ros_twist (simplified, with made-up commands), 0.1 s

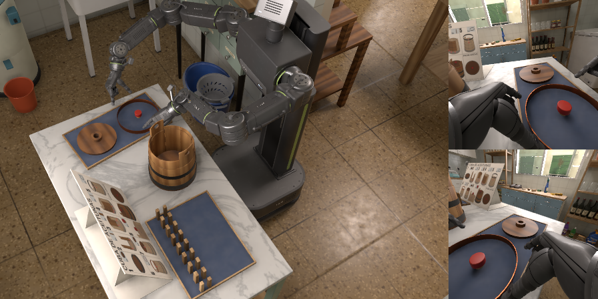R 597 -289 60, -14 53 -84, 96 27 1, 59, tips 13 -10 103, 13 86 105, 5 37 62, -8 34 55, -18 32 50. L 534 -109 65, 15 -52 -84, -96 -28 1, 60, tips 13 10 103, 13 -89 104, 5 -36 63, -9 -34 55, -18 -33 50. Base. Camera 1010 1063 1637, -34 -47 -82, -85 52 6

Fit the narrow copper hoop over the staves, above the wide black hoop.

right_twist: {linear: {x: -0.004, y: 0.000, z: -0.016}, angular: {x: 0.00, y: 0.00, z: 0.00}}
right_gripper: {position: 0.059}
right_thumb: {thumb_x: 0.000, thumb_y: 0.000, thumb_z: 0.000}
right_index: {index_x: 0.000, index_y: 0.000, index_z: 0.000}
right_middle: {middle_x: 0.000, middle_y: 0.000, middle_z: 0.000}
right_ring: {ring_x: 0.000, ring_y: 0.000, ring_z: 0.000}
right_little: {little_x: 0.000, little_y: 0.000, little_z: 0.000}
left_twist: {linear: {x: 0.003, y: -0.001, z: -0.019}, angular: {x: 0.00, y: 0.00, z: 0.00}}
left_gripper: {position: 0.060}
left_thumb: {thumb_x: 0.000, thumb_y: 0.000, thumb_z: 0.000}
left_index: {index_x: 0.000, index_y: 0.000, index_z: 0.000}
left_middle: {middle_x: 0.000, middle_y: 0.000, middle_z: 0.000}
left_ring: {ring_x: 0.000, ring_y: 0.000, ring_z: 0.000}
left_little: {little_x: 0.000, little_y: 0.000, little_z: 0.000}
cmd_vel: {linear: {x: 0.000, y: 0.000}, angular: {z: 0.00}}
